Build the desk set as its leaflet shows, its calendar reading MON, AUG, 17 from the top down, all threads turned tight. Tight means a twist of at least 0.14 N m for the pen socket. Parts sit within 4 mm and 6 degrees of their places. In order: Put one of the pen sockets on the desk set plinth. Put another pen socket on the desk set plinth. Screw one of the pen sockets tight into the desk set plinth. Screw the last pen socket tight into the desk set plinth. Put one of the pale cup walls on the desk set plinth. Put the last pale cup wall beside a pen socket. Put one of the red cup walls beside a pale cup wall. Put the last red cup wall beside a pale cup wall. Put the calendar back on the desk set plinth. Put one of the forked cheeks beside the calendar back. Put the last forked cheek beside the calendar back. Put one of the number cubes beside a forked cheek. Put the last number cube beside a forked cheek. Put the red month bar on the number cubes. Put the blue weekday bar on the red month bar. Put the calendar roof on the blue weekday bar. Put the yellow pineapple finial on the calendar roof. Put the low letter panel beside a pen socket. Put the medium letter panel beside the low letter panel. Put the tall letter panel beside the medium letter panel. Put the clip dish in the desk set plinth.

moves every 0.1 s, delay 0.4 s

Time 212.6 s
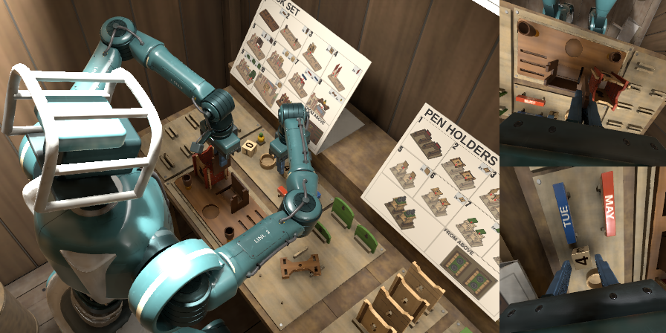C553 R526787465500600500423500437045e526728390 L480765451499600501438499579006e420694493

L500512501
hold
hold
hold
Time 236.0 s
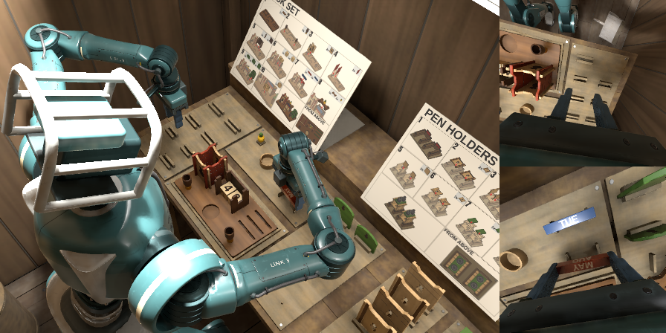C553 R524784440500600501538501408089e541728366 L446758485500600500441500581039e372701496

R483487500500545501500
R482489501500545501500
R482489501500546500500
R482490500499546500500
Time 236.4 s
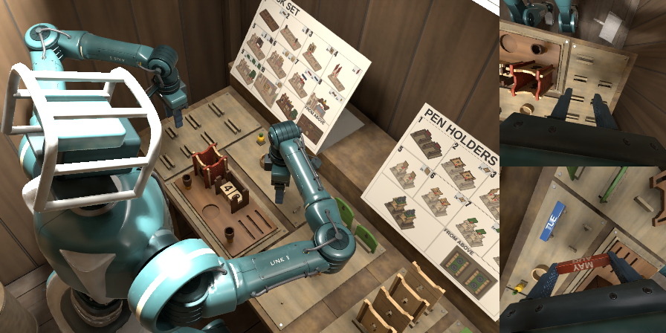C553 R518775440500600501472501404089e540726368 L446758485501600500441500581039e372701496

R482491500500546501500e496498509
R481493500500545501500e496500508
R480493501500545500500e495499510
R479494501500546500500e496491510
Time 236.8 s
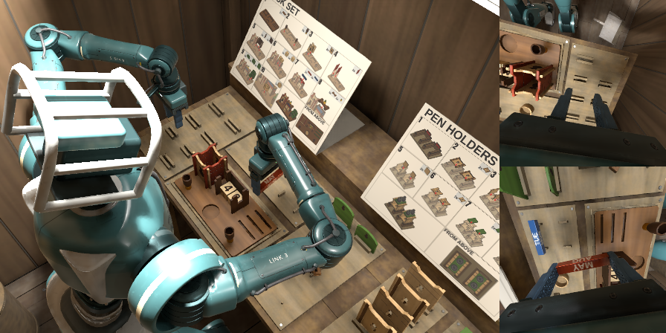C553 R510770440501600501418501443089e539727372 L446758485500600500441500581039e372701496

R478494501500546501500e496490510
R477496500500546501500
R475500500500545501500
R473503501500544501500e492497513
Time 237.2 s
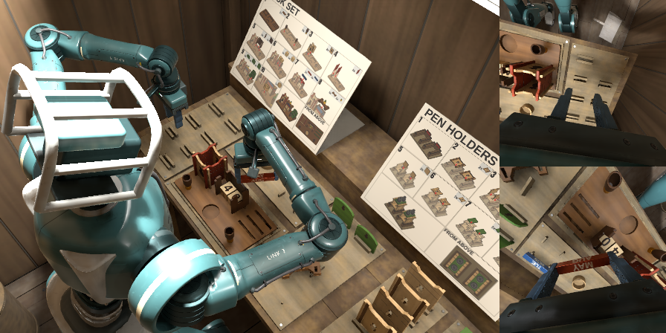C553 R503768441500600500400500498089e537726374 L446758485500600500441500581039e372701496

R476508501500536500500e494493511
R483513501500521500500
R491513500500509501500
R497507500
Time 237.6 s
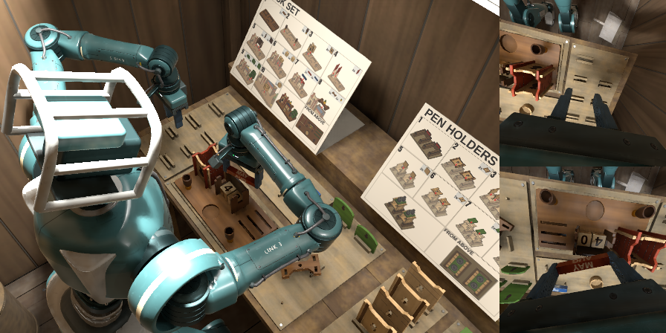C553 R491767441499600500426499567089e534724380 L446758485500600500441500581039e372701496

hold
hold
R500503500
R500506500
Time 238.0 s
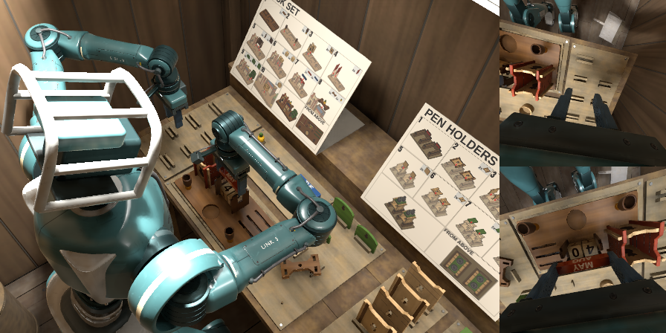C553 R486772441499600500441499581089e533725382 L446758485500600500441500581039e372701496

R501508500
R501510500
R500514500
R500518500
R500517500
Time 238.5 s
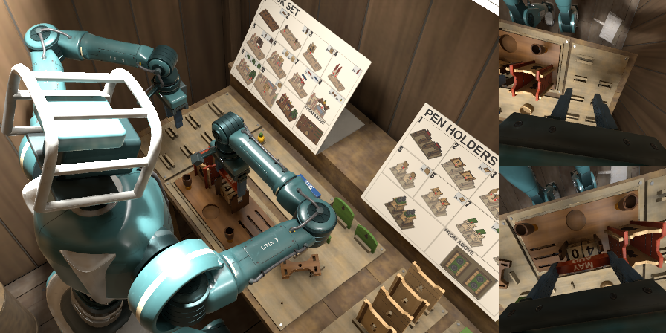C553 R486773441499600500441499581089e533726382 L446758485501600500441500581039e372701496

R500515500
R500511501
R500508501
R500505500
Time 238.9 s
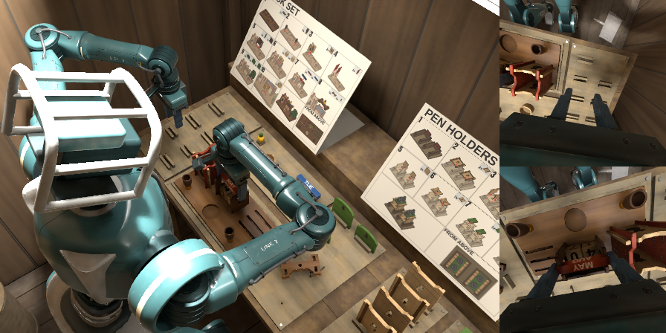C553 R486779441499600500441499581089e532729382 L446758485501600500441500581039e372701496

hold
hold
R500501500500500500510
hold
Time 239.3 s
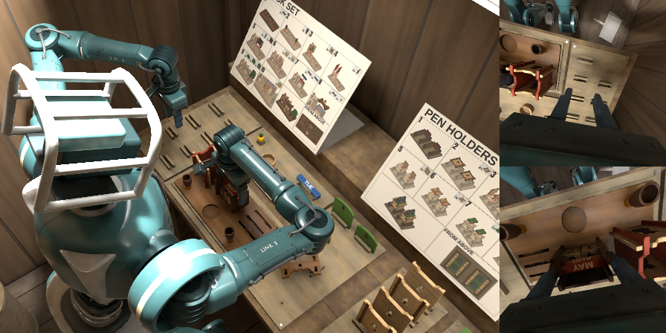C553 R486784441499600500441499581089e532732381 L446758485500600500441500581039e372701496

R500500500
hold
R500494500
R500483500
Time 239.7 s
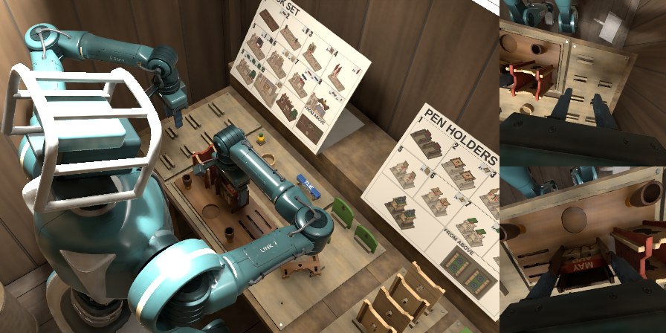C553 R486784441499600500441500581097e532732381 L446758485500600500441500581039e372701496

R500476500
R500474500
R500481500
R500491500
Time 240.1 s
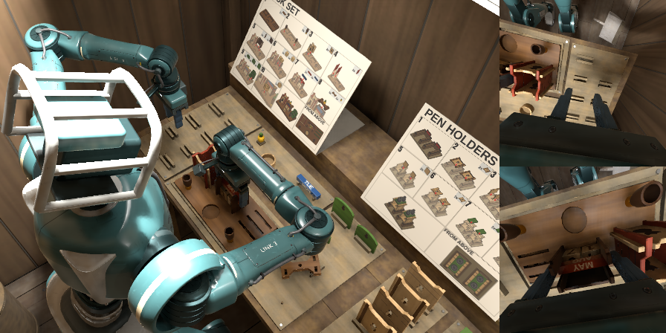C553 R486783441499600500441499581099e532730381 L446758485500600500441500581039e372701496

hold
R500500500
hold
R504496495500496500460 L508502497500500500540
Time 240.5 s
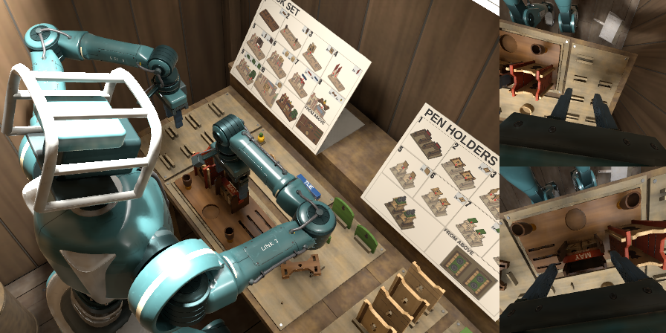C553 R486773441499600500441499581099e532727382 L446758485501600500441500581039e372701496

R512490486500488500460 L522505492500500500540e525492505
R521489476500476501460 L536508487500500500540e540491507
R527496469500463502460 L546510484501500499540e550493506
R528503467499455503460 L551512482501500498538e555496503
R526506468499452503466 L552512481501500498500e556497499
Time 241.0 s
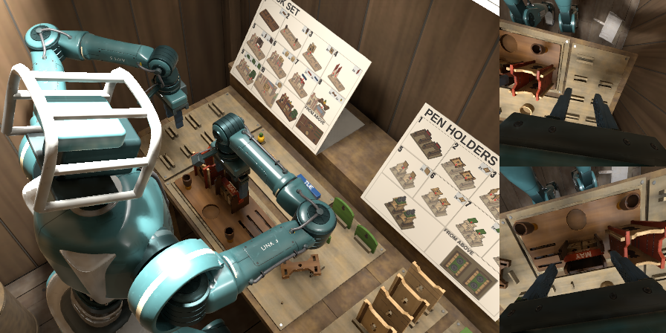C553 R487773440499600500439499579098e533726381 L447759484501600500441500581045e373701496

R524508470498452503500 L552513482501500498500e555500495
R523509471497452502500 L552513482501500498500e554503491
R523510472497451502500 L551513482502500497500e551505488
R523510473497451502500 L551513482502500497500e551507484
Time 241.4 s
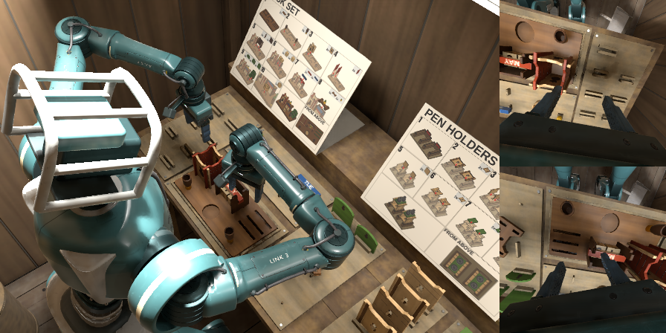C553 R499771427496600499405497533057e543725363 L468764477502600501441500581085e400697498

R524510473497451501500 L552514482502500497500e549509481
R524511472497451500500 L552514482e546511478
R525513471497452500500 L552514482501500497500e545511474
R527515470496452500500 L552514482501500497500e543515471
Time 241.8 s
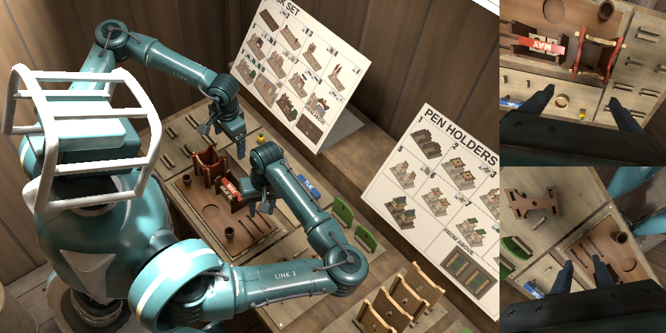C553 R507774416495600494405494471037e545725353 L487769470504600503441500581101e417698495

R527515471496455499500 L551515483502500497500e542516467
R526517472497461499500 L550516483
R521517476498472499500 L546515485501500498500
R515516483499486500500 L540514487501500498500
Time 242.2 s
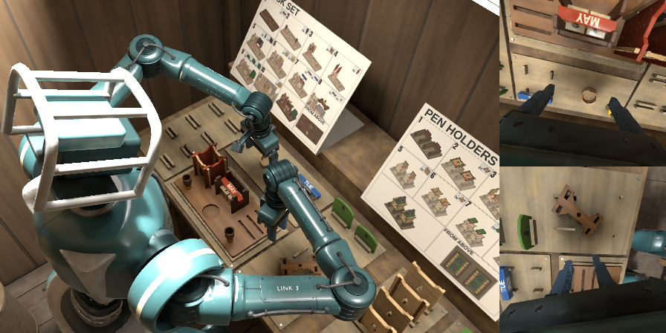C553 R519780402502599488455490411037e547724338 L513776461507600505441500581101e443705482

R509511491 L531513490
R504505496 L522513493
R500501499500500499500 L513509497
L506504500
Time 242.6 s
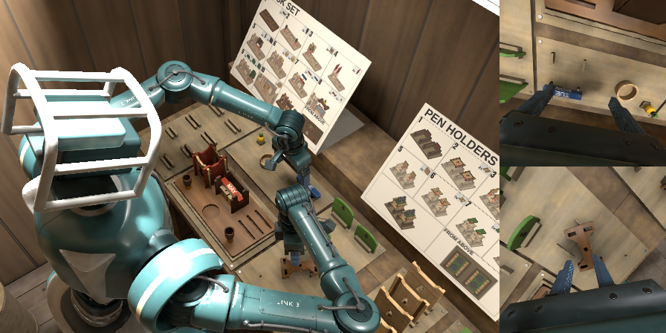C553 R529787391510599487503487401037e546724326 L533782454509599507441500580101e458713465

hold
hold
hold
L499506502
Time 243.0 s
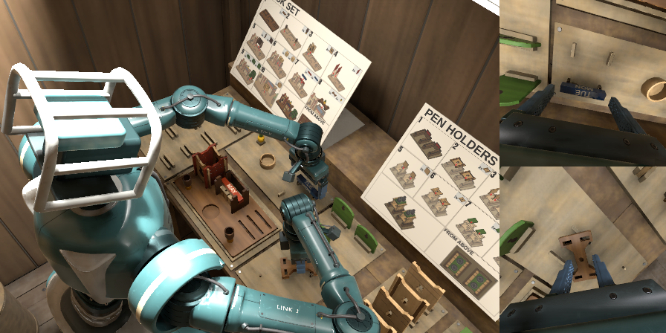C553 R531789389510599487505486401037e546724325 L541787451509599507441500580101e463717456

L499511503
L499513502
L500511500
L500507500
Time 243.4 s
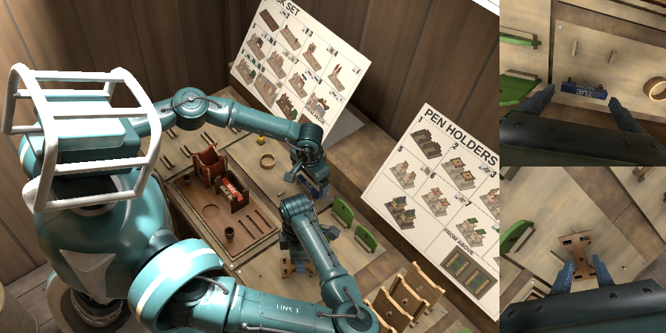C553 R531789389511599487505486401037e546724325 L541788451510599507441500581101e463718456

hold
hold
hold
L500500500500500500460
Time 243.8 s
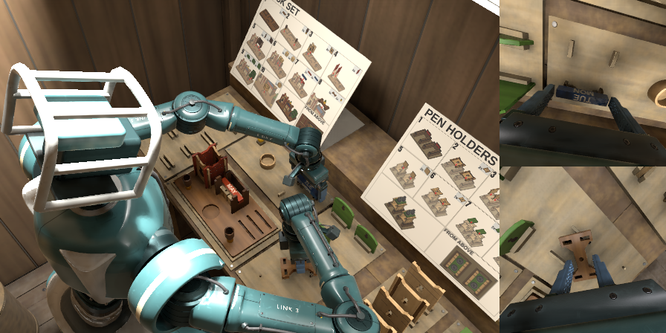C553 R531789389511599487505486401037e546724325 L541792452510599507441500581101e463720456

L500500500500500500460
L500500500500500500460
L500500500500500500460
L500500500500500500490
L500500500500500500490
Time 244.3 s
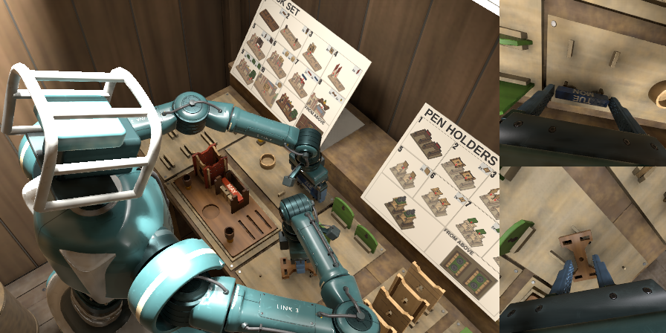C553 R531789389511599487505486401037e546724325 L541792452510599507441500581093e463720456

L499494499500500500490
L496483499
L487473498
L471470496
L459472494
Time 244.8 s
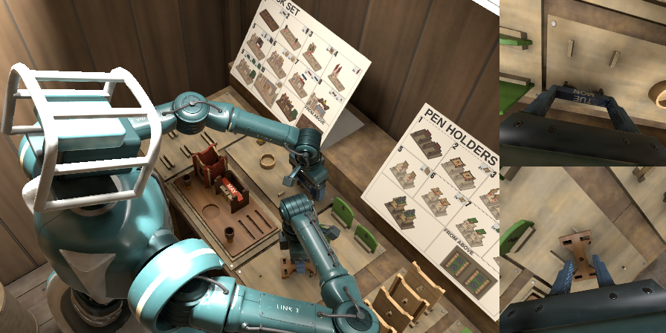C553 R531789389511599487505486401037e546724325 L541792452510599507441500581089e463720456

L453476492
L451480491
L449483491500501501500
L449486492
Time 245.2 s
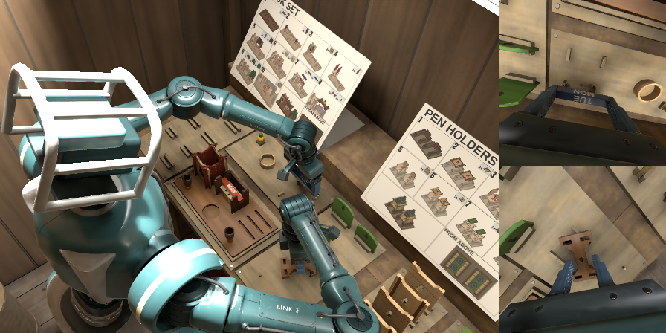C553 R531789389510599487505486401037e546724325 L533781450511599508441500581089e455709469

L449489492
L452492492e473485516
L457495493
L466499494
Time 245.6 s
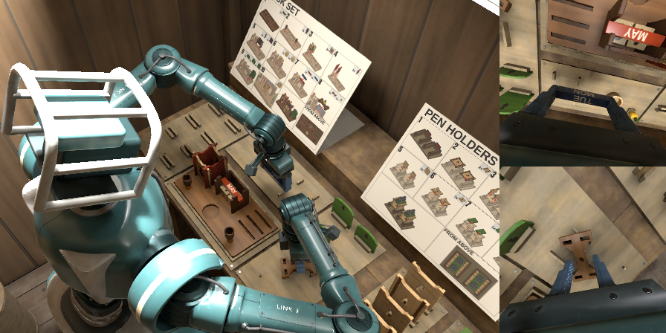C553 R531789389510599487505486401037e546724325 L512773446511599508442500581089e442700482

L475504495
L484506497
hold
hold
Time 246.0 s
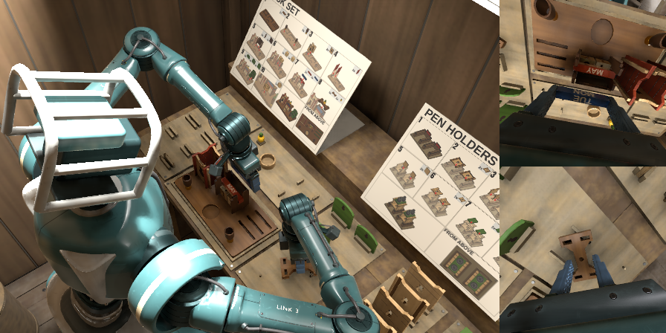C553 R531789389510599487505486401037e546725325 L492769443511599508442500581089e432695488

hold
R502510500500499501500 L500504500499499502500
R503518500 L500507499498499503500
R502514500 L500509499
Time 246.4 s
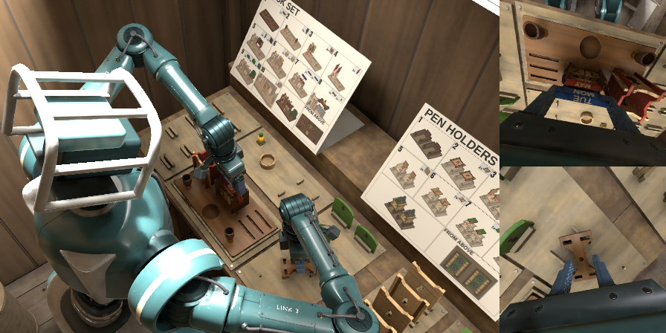C553 R531789389511599487505486401037e546725325 L487771442510599508441500581089e430696489

L500510500
L500511500
L500512500
L500511500
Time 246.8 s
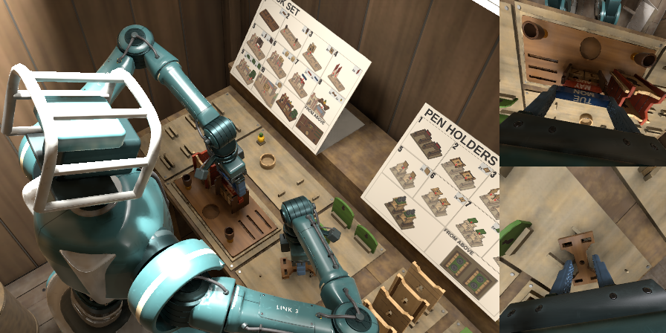C553 R531793389510599487506486401037e546726325 L487773442508599506441499581089e431697489

L500509500
L500505500
R500500500499500500500 L500502500
hold
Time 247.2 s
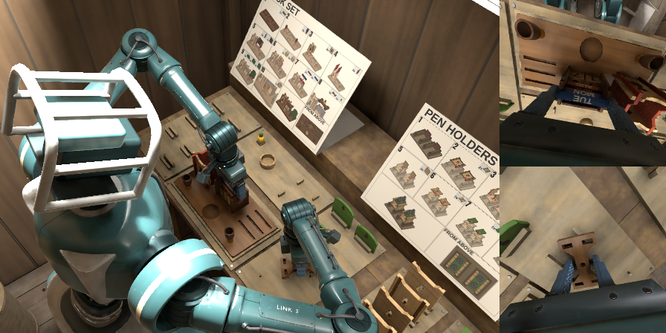C553 R531794389510599487506486401037e546726325 L487777442507600506441499581089e432700489

hold
R500500500500500500464 L499501500500500500510
hold
hold
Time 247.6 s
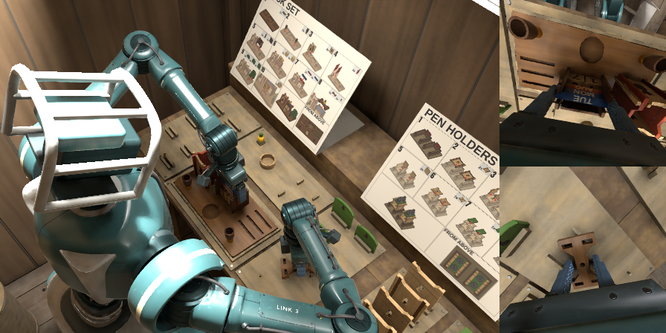C553 R531794389510599486506486401037e546727326 L487780442508600506441500581089e432701489

hold
R500499500 L500498500
R499493501 L500492500
R499488502e502491501 L500486500
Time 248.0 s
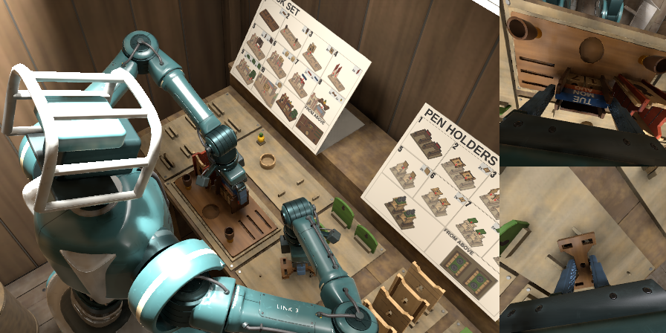C553 R531794389510599486506486401022e546727326 L487780442508600506441500581099e432701489

R499491501e501494501 L499484499
Re500499501 L499486499
R500500500 L500491499
hold
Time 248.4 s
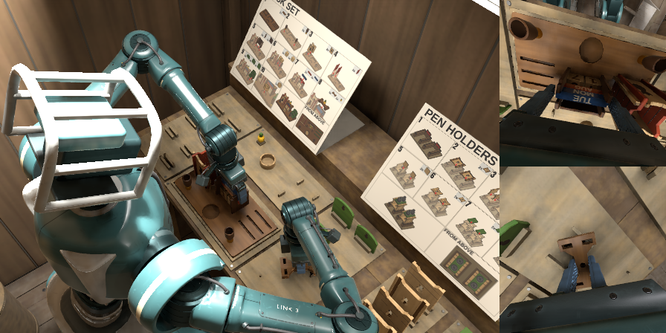C553 R531793389510599486506486401022e546726326 L487779442508600506441500581099e432700489

L499500500
hold
R499498501 L500499501500499500460
R494488506501503500500 L503488507500498500460
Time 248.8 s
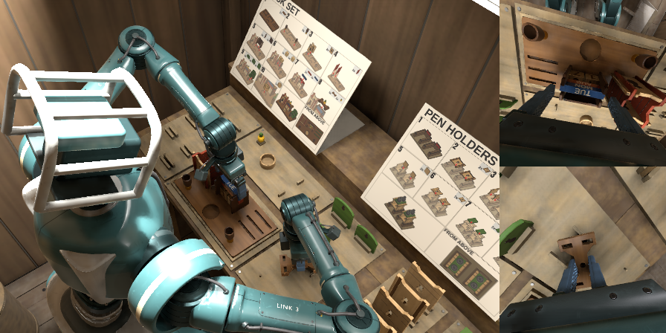C553 R531791390510599486506486401022e546725326 L486773442508599506441500581099e431697489

R488478513501506501500 L507478516500496500460
R480473522502511501500 L513481531500493500460
R473474531502517501500 L517491544500489500460e489498505
R469477536503522502500 L519501550501486500464e493502504
R467479537503524502500 L520508550501485499500e497507503
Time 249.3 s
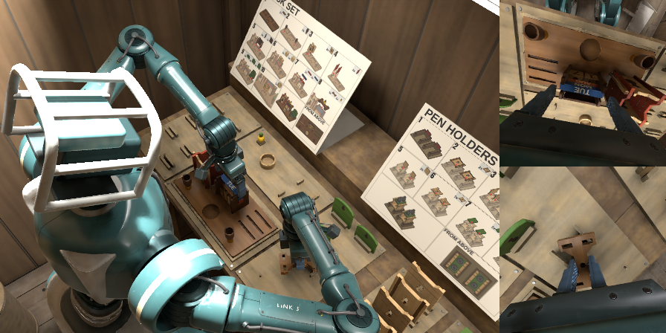C553 R529787392509599487503487401022e547723329 L487769444508599506439500579086e429695489

R466481537504525501500 L520514549501485499500
R466484538505526501500e493496542 L519517549501484500500
R466487539505527501500 L518519547501485500500
R466488540505526500500 L518521545501487499500
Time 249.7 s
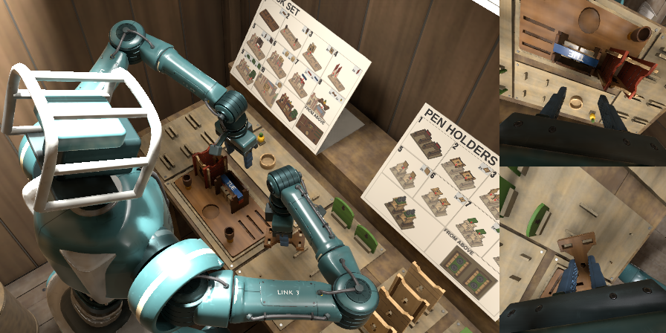C553 R518777405504599489476490403022e547722345 L494766462507599508426500568059e425696491

R467490540504523500500 L516522540501489499500
R468494538504521500500 L513521533501492499500
R472499533503516500500 L510518523501496499500
R477503527503511499500 L507515514501498500500
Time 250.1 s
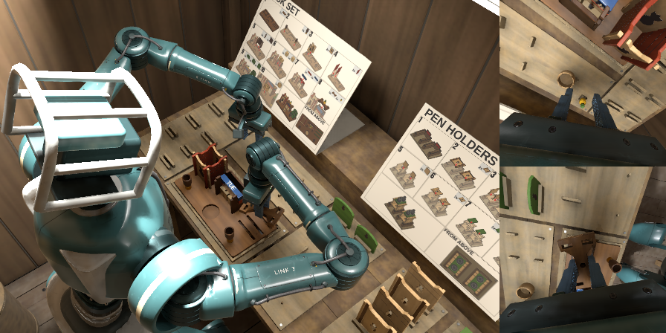C553 R503770421499600494441495419022e543721364 L502774483505599510413499550036e429703491

R484508519502506500500 L503509506
R490512511 L501504502
R495509505500501500500
hold
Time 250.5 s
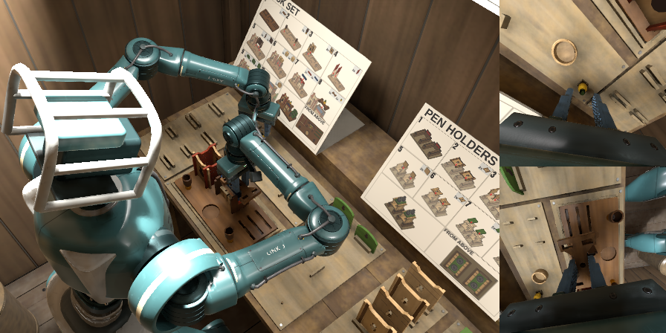C553 R491768435499600498423498436022e537721377 L507781495504599510409500541036e432708490

hold
hold
R501502499500499500500 L499509500500500499500
R501505499 L498518500
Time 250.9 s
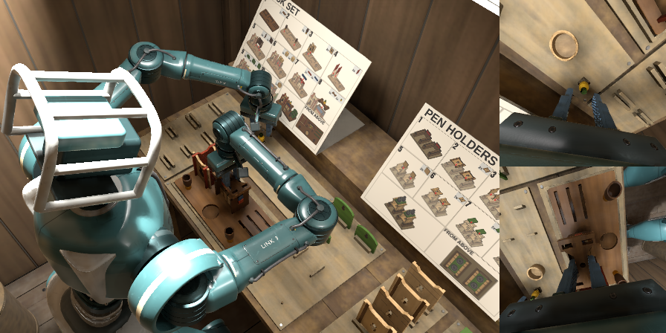C553 R486772441499600500419499441022e533723383 L508784497504599511408499540036e433710489

R501508499 L498522500
R500508500 L500520500
R500507500 L500513500
R500509500
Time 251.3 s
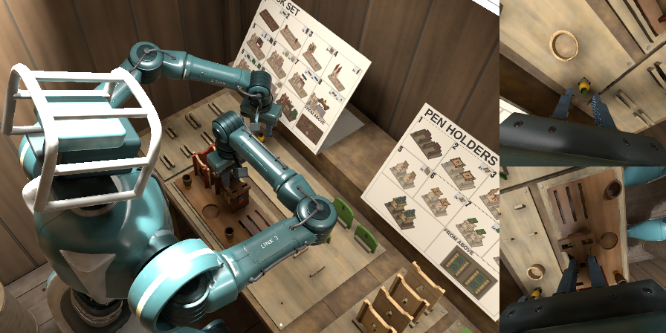C553 R486772441499600500419500441022e533724382 L507786497505599511408500540036e433711489

hold
hold
hold
R501500499
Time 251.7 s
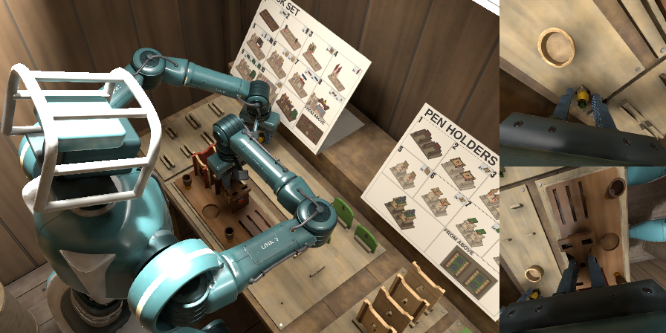C553 R486774441499600501419500441022e533725382 L507793497505599511408500540036e434714489

R501496499e501494500
R500491500
R500489500
R500493500
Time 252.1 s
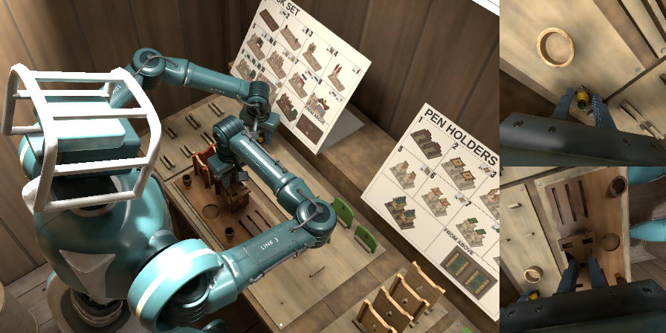C553 R486775441499600500419500441022e533725382 L507793497505599511408500540036e434714489

hold
hold
hold
R499503500497499498500
